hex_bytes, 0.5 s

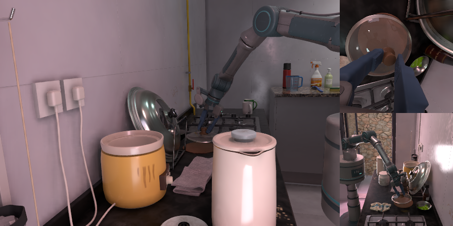R 143 332 1320, -38 91 19, -81 -42 41, 32. Camera 436, -1 19 98, 100 4 0

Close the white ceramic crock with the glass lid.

96560F4B8800800800FFF
